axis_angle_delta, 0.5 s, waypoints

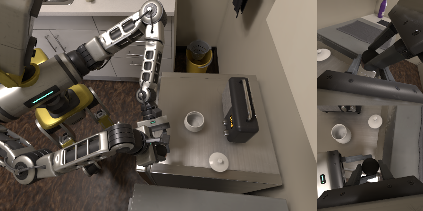R 499 209 154, 18 38 -91, 90 -44 0, 48. L 496 211 132, 82 -39 -42, -43 -90 0, 48. Camera 653 125 748, -43 28 -86, 63 77 -6

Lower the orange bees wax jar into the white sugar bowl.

right position: 0.0 0.0 0.0; rotation: -0.33 -0.64 -0.69 0.1; gripper: 3.8
left position: 0.0 0.0 0.0; gripper: 6.8
